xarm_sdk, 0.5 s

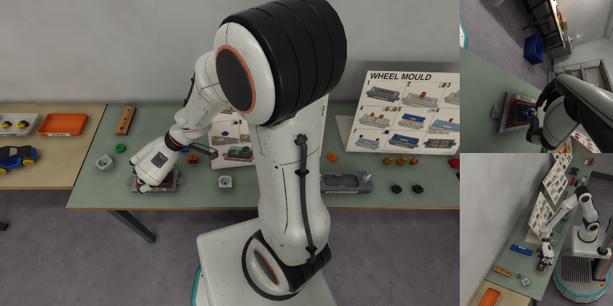R 437 289 830, 43 33 -84, -66 75 -4, 14, tips 24 42 155, 25 91 156, 9 62 105, -14 57 93, -31 55 85. Camera 9 137 1523, 53 -16 -83, -28 -96 0
arm.set_servo_cartesian([436.9, 288.9, 830.4, -177.1, 32.9, -137.0])
arm.set_gripper_position(85)
arm.move_thumb(23.8, 41.6, 155.0)
arm.move_index(24.7, 91.4, 156.3)
arm.move_middle(9.0, 61.5, 105.2)
arm.move_ring(-14.0, 57.2, 93.0)
arm.move_little(-30.6, 55.1, 84.8)

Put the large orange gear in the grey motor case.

arm.set_servo_cartesian([443.6, 286.3, 851.8, -172.8, 31.0, -151.3])
arm.set_gripper_position(84)
arm.move_thumb(23.9, 41.0, 155.0)
arm.move_index(24.6, 91.3, 156.1)
arm.move_middle(9.0, 61.6, 105.4)
arm.move_ring(-14.0, 57.2, 93.9)
arm.move_little(-30.3, 55.1, 84.8)
